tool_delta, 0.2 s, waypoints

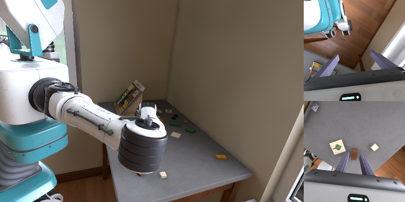R 9 510 567, 1 100 0, 80 0 -60, 42. L -537 276 897, 0 100 0, -84 0 54, 128. Base. Camera 548, 3 35 94, 100 -9 0

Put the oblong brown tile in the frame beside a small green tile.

R499500513500500501500 L500500500 B500500500
